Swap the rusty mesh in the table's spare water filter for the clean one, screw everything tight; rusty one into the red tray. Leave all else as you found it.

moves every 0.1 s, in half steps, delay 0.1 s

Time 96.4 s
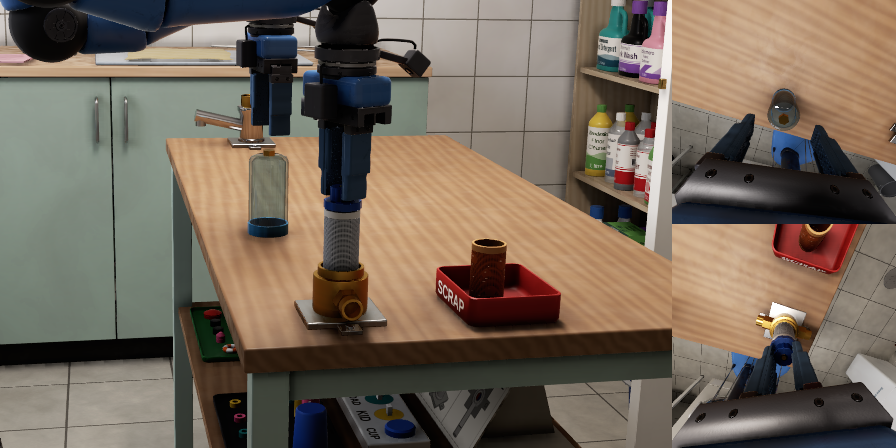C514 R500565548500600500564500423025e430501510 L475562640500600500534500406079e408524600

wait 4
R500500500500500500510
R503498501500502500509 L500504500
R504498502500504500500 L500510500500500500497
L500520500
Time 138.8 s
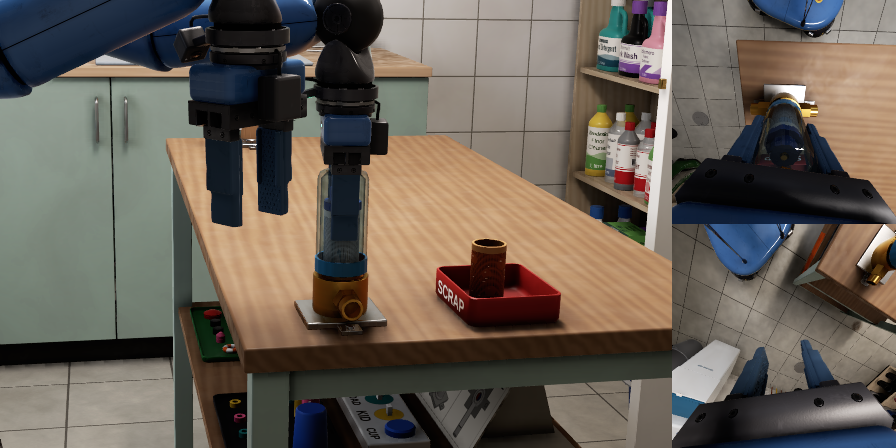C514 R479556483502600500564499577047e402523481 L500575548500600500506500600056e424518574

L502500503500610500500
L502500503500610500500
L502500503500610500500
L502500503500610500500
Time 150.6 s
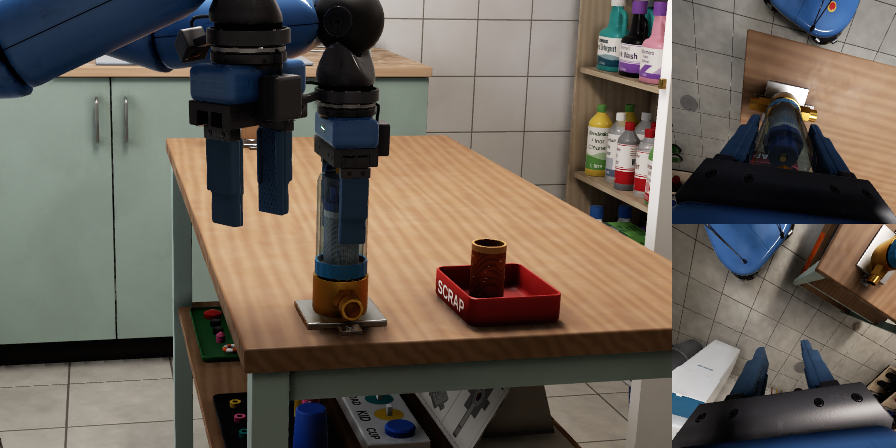C514 R479556483502600500564499577047e402523481 L500576548500600500467500594066e424518574

L500500500500390500500
L500498500500390500500
L499498498500390500500
L499500498500390500500
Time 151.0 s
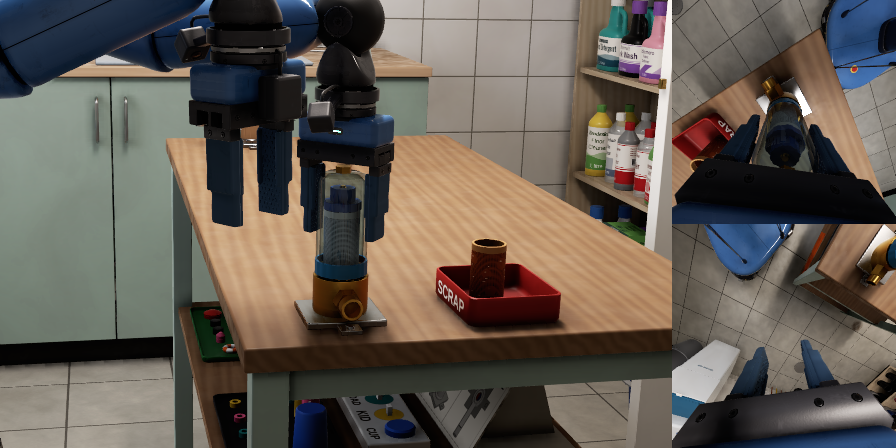C514 R479556483502600500564499577047e402523481 L500576548500600500408500539066e424518574

L500500500500390500500
L500498500500394500500
L498498501500410500500
L500500500500432500478
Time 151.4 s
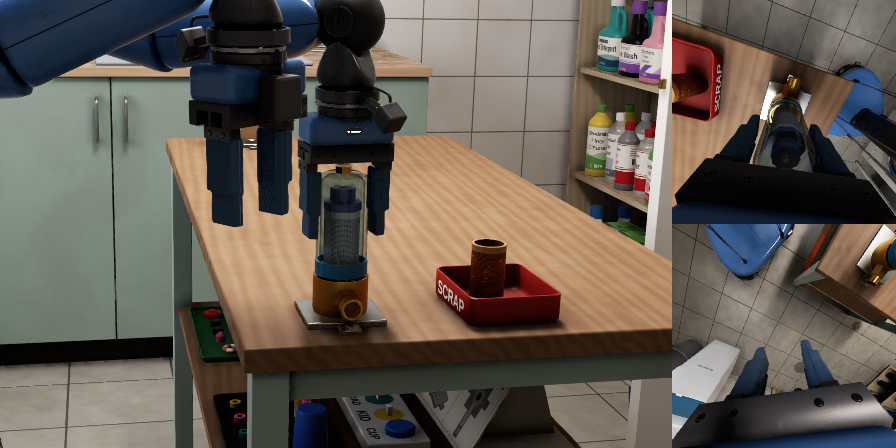C514 R479556483502600500564499577047e402523481 L500576548500600500412500453066e425518574

L500500500500462500500
L500500500500486500500
L498500501500498500500
L502500503500508500500
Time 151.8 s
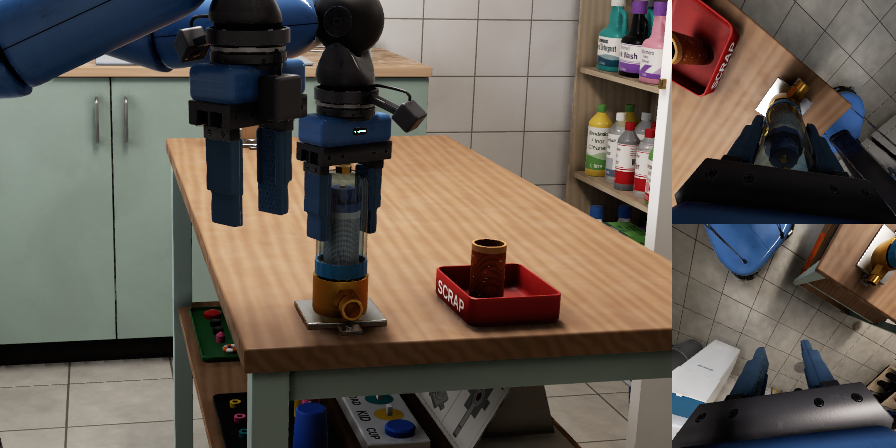C514 R479556483502600500564499577047e402523481 L500576548500600500421500439056e425518574

L501500502500534500500
L501500502500564500500
L501500502500588500500
L501500502500604500500
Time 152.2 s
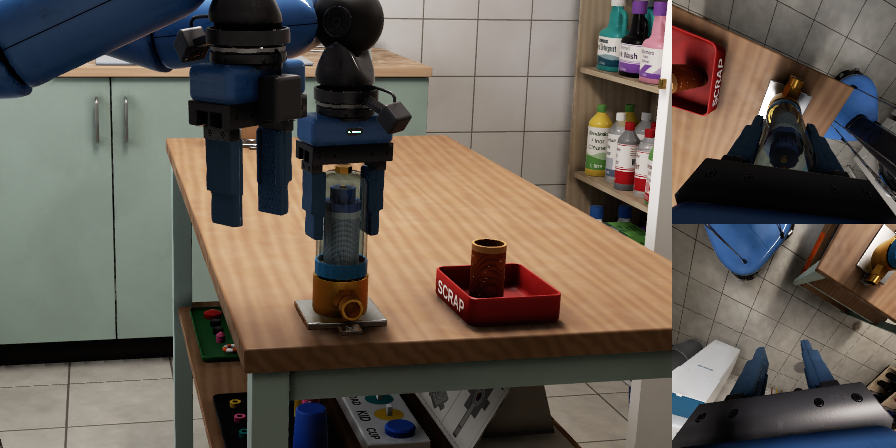C514 R479556483502600500564499577047e402523481 L500576548500600500405500468056e424518574

L502500503500610500500
L502500503500612500500
L502500503500612500500
L504500502500610500500
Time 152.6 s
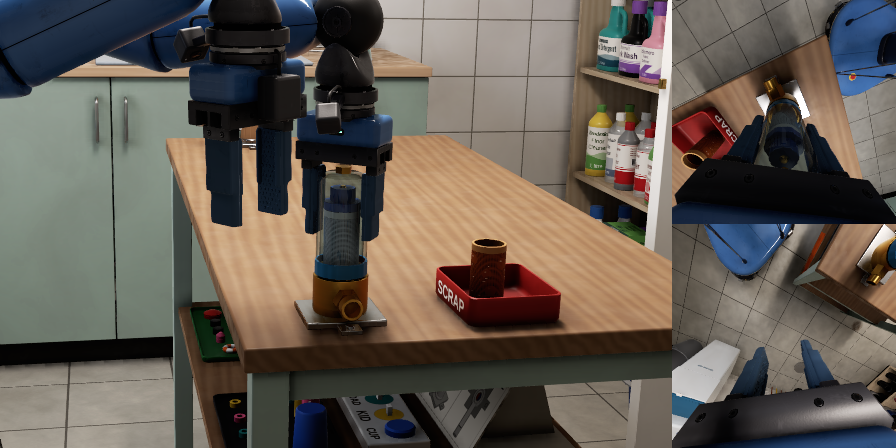C514 R479556483502600500564499577047e402523481 L500576548500600500418500557056e424518574

L504500502500610500500
L504500502500612500500
L504500502500612500500
L504500502500610500500
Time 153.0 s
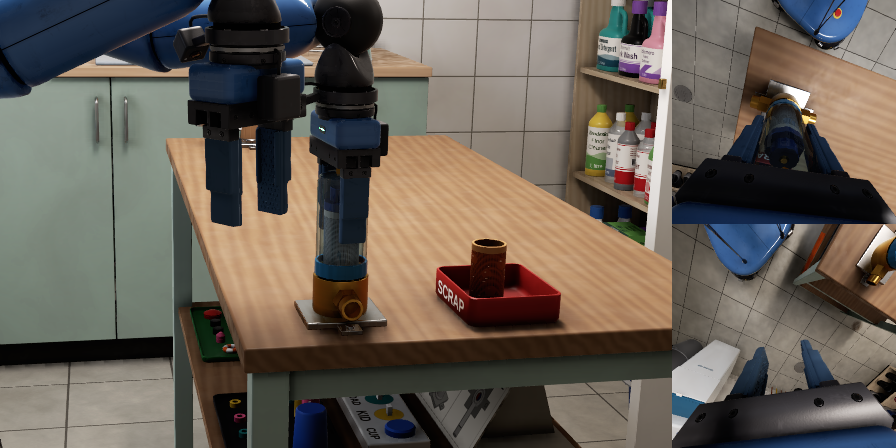C514 R479556483502600500564499577047e402523481 L500576548500600500477500597056e424518574

L504500502500610500500
L503500501500612500500
L503500501500612500500
L501500502500610500500
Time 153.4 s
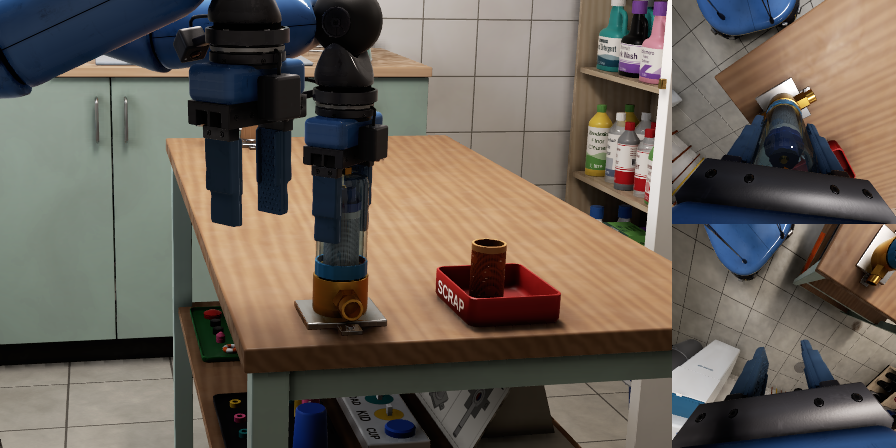C514 R479556483502600500564499577047e402523481 L500576548500600500557500582056e424518574

L501500502500612500500
L501500502500612500500
L501500502500612500500
L501500502500608500500
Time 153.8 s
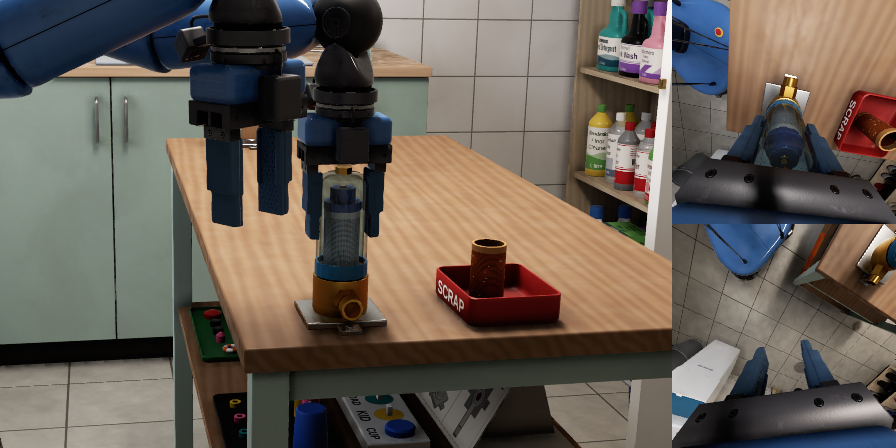C514 R479556483502600500564499577047e402523481 L500576548500600500599500513056e424518574

L501500502500594500500
L501500502500578500500
L501500502500546500500
hold
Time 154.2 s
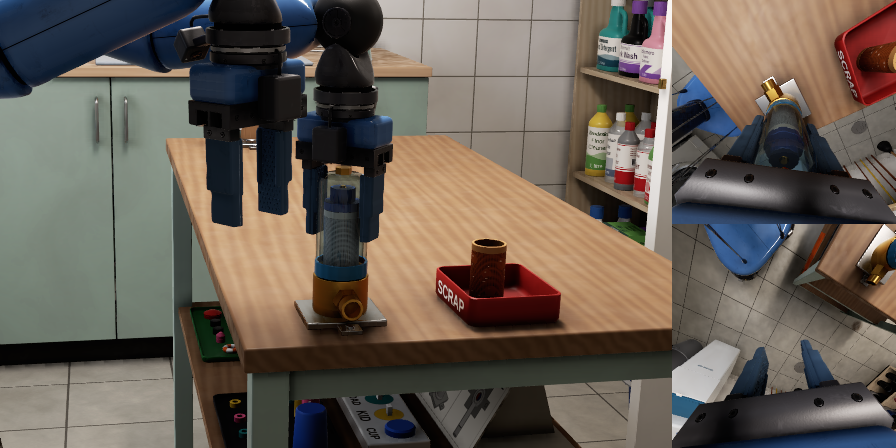C514 R479556483502600500564499577047e402523481 L500576548500600500587500450056e424518574

hold
L501500502500512500500
L501500502500522500500
L501500502500526500500
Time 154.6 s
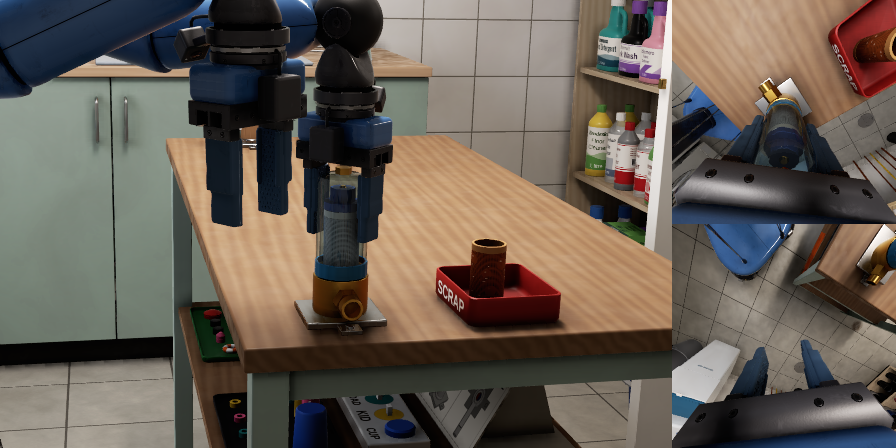C514 R479556483502600500564499577047e402523481 L500576548500600500581500441056e424518574

L501500502500526500500
L501500502500528500500
L501498502500528500500
L501498502500528500500
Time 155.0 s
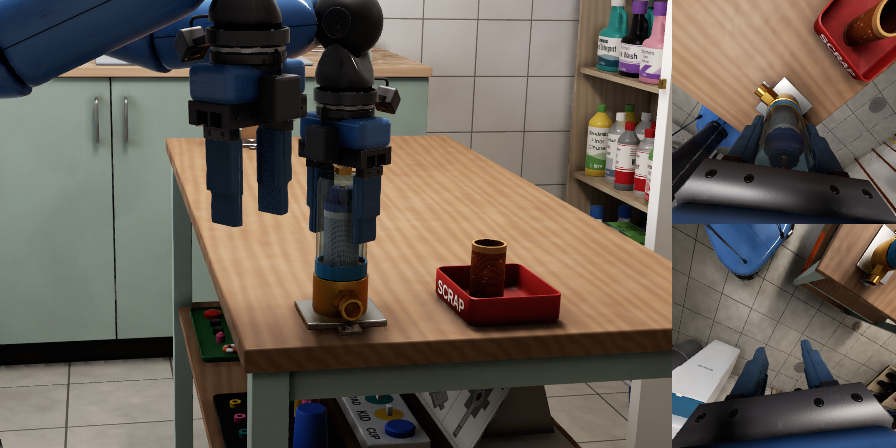C514 R479556483502600500564499577047e402523481 L500576548500600500568500427056e424518574

L501498502500526500500
L501498502500520500500
L501498502500514500500
L501498502500514500500
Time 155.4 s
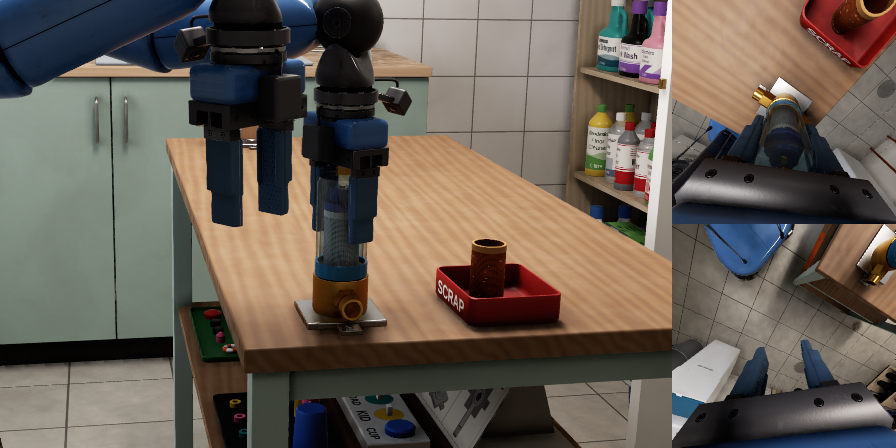C514 R479556483502600500564499577047e402523481 L500576548500600500559500419056e424518574

L500500500500498500500
hold
hold
hold
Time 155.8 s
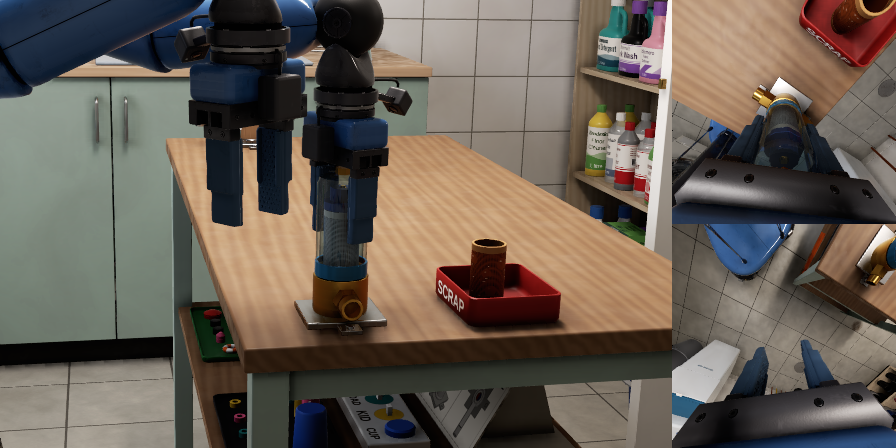C514 R479556483502600500564499577047e402523481 L500576548500600500558500419056e424518574

hold
L500500500500504500500
L500500500500510500500
L500500500500514500500
L500500500500516500500
L501500502500518500500
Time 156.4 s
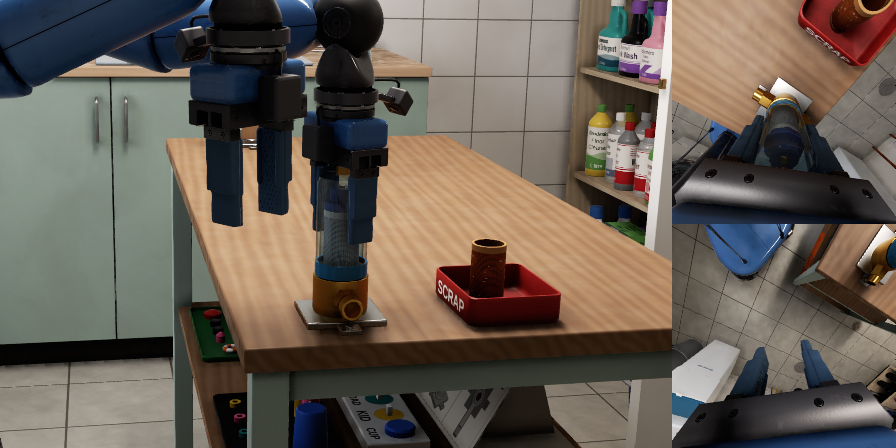C514 R479556483502600500564499577047e402523481 L500576548500600500557500418056e424518574

hold
hold
L500500500500510500524
hold
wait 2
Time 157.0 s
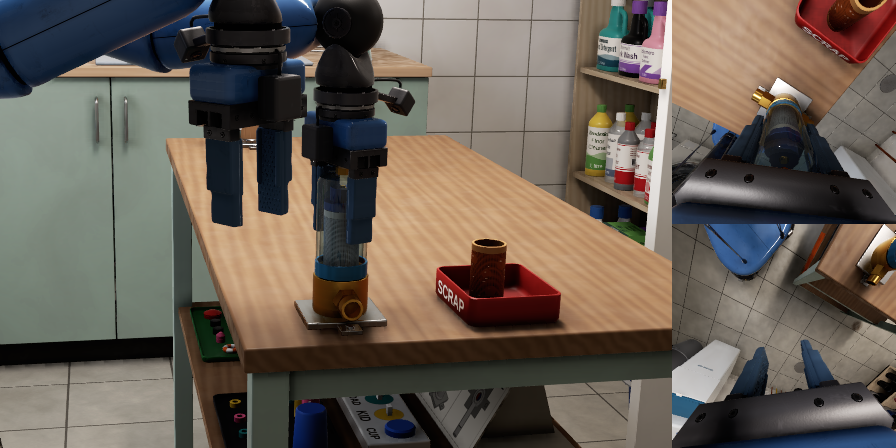C514 R479556483502600500564499577047e402523481 L500576548500600500555500416056e424518574

hold
hold
L500498500
L498490501
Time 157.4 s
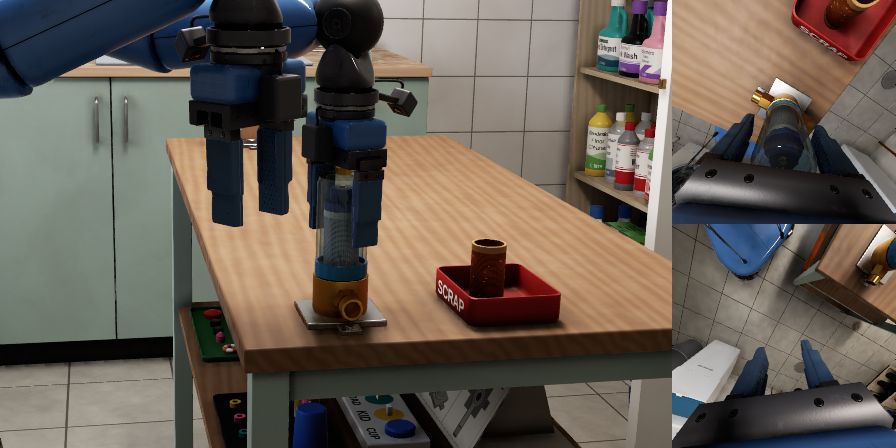C514 R479556483502600500564499577047e402523481 L500576548500600500551500414080e424518574

L498478501
L500462500
L500444500
L495432503
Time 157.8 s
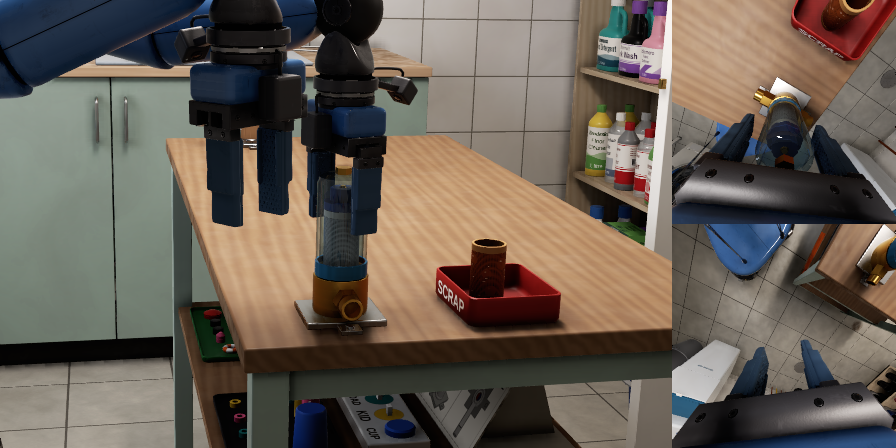C514 R479556483502600500564499577047e402523481 L500571548500600500551500414080e424518574

L487426505
L473434509
L457448513498500497500
L440464520497500490500
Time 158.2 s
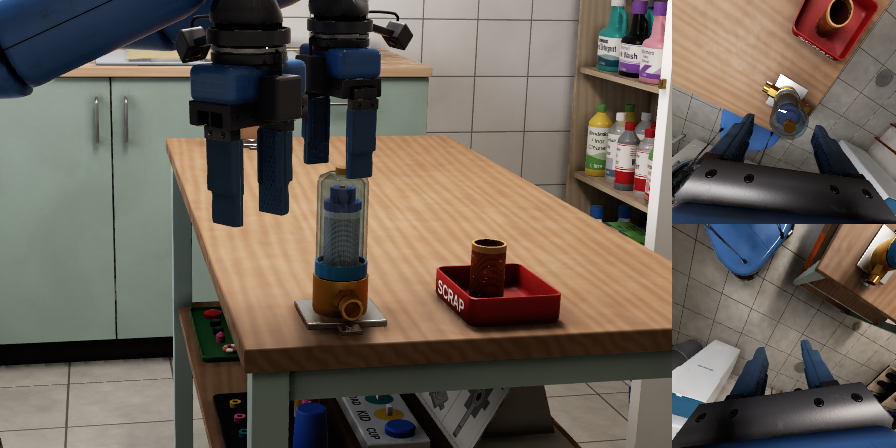C514 R479556483502600500564499577047e402523481 L497556549501600500551499414080e424518574

L431476525494500485500
L435484523494500485500
L444488518496500489500
L459492512499500494500
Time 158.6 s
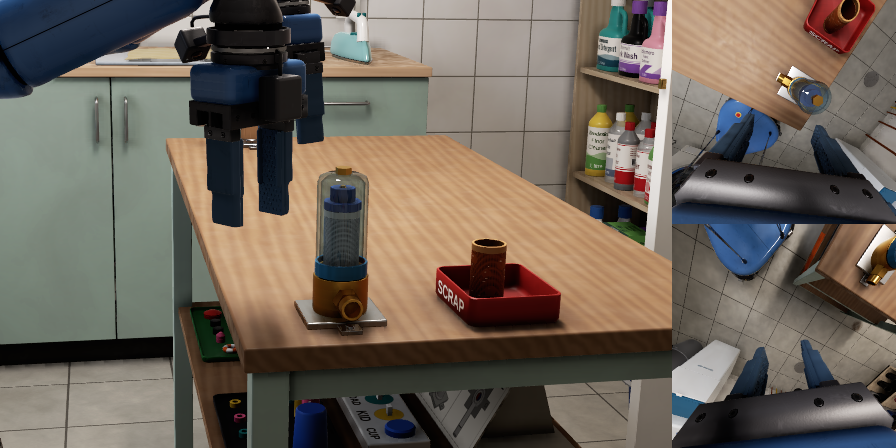C514 R479556483502600500564499577047e402523481 L484550554511599496551491414080e408524579

L476496507
L490498503500500500500
L498500501
hold
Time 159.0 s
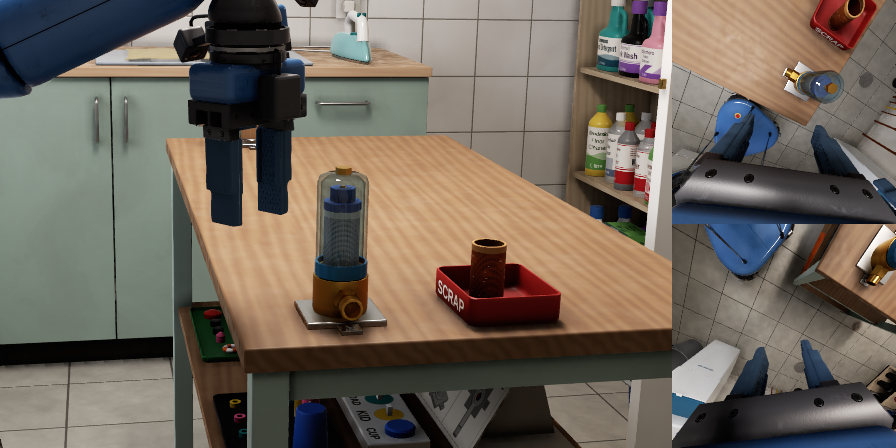C514 R479556483502600500564499577047e402523481 L477548555514599495550489414080e401526582

hold
hold
hold
hold
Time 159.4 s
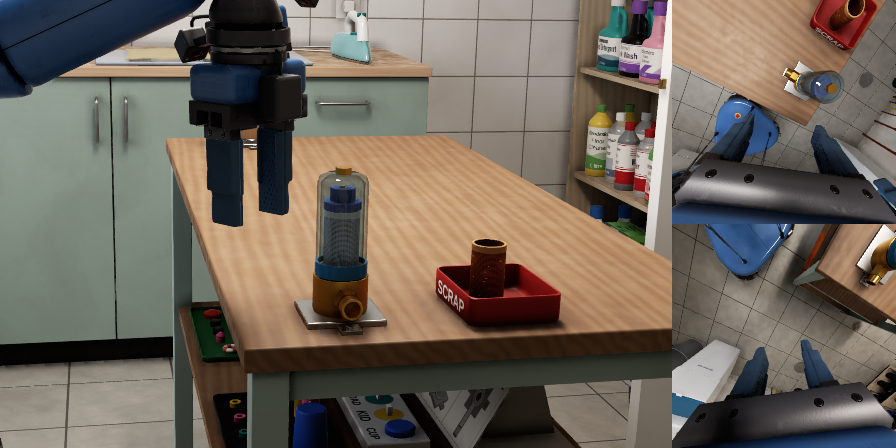C514 R479556483502600500564499577047e402523481 L477549555514599495550489414080e401526582

hold
hold
hold
hold
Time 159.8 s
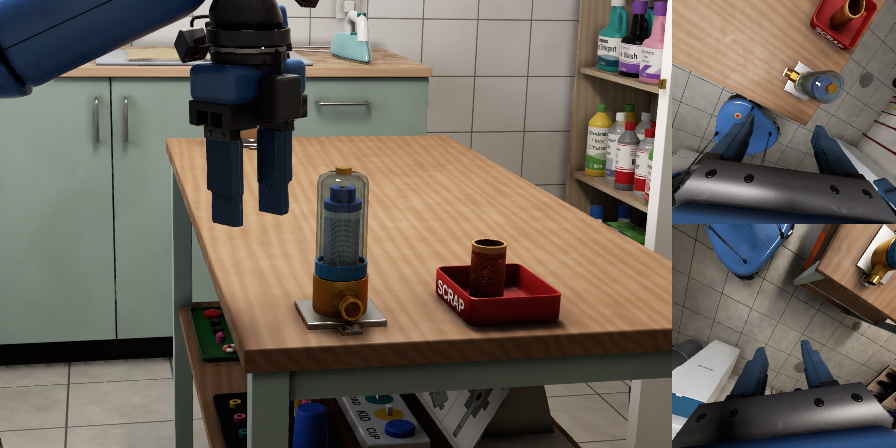C514 R479556483502600500564499577047e402523481 L477549555514599495550489414080e401526582

hold
hold
hold
hold
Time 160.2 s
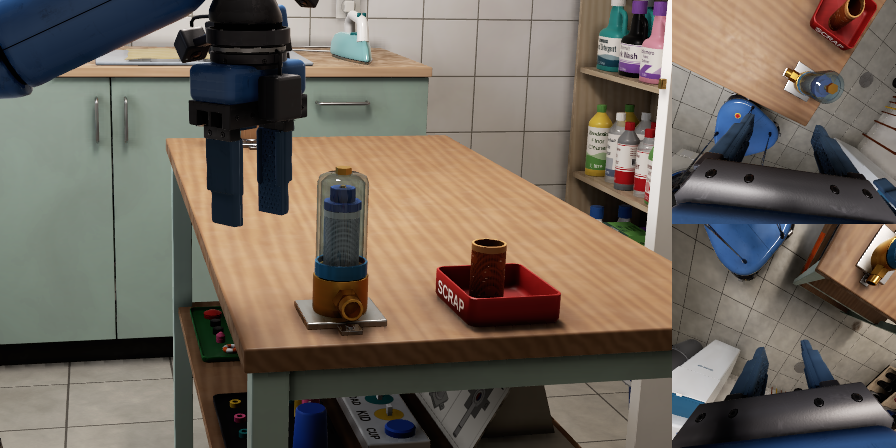C514 R479556483502600500564499577047e402523481 L477549555514599495550489414080e401526582

done
